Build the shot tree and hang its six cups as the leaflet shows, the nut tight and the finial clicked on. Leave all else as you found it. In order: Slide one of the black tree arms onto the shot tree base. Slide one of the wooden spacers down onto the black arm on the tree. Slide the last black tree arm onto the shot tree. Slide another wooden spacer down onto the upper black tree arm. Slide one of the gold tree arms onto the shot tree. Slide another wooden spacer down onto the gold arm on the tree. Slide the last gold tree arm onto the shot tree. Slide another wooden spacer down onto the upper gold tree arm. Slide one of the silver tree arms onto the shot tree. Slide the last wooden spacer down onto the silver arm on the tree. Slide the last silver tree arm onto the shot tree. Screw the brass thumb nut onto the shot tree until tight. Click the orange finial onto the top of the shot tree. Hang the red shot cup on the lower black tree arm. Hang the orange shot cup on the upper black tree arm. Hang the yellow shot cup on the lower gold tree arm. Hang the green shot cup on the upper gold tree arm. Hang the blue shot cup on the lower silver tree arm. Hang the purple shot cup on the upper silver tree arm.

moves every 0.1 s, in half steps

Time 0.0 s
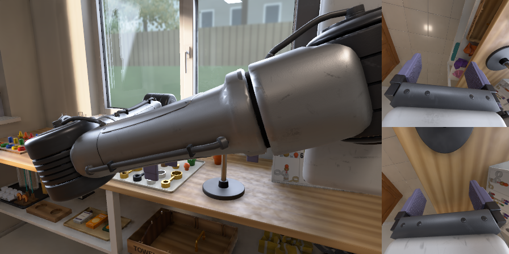C514 R559581470500600500542500591094e621495505 L480572417500600500542500591094e458532339

hold
L498500492
L496498482
L488494462
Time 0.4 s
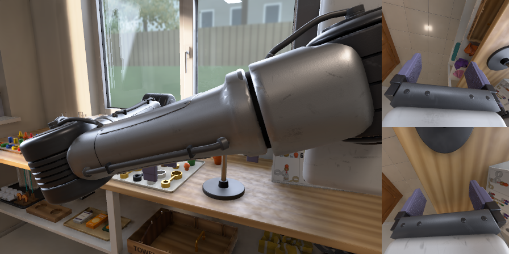C514 R559581470500600500542500591094e621495505 L479572415500600500542500591094e457532337

L480490436
L473486411
L469484393
L465482385
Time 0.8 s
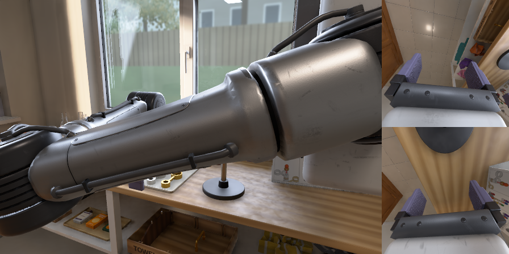C514 R559581470500600500542500591094e621495505 L473569395500600500542500591094e453531319

L463482382e492478377
L466484392
L471484405
L480490432
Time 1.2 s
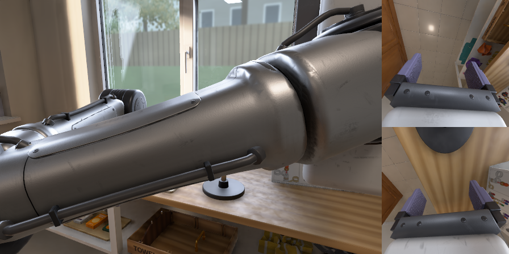C514 R559581470500600500542500591094e621495505 L466565373500600501542500591094e453527295

L487494455
L493496477
hold
hold
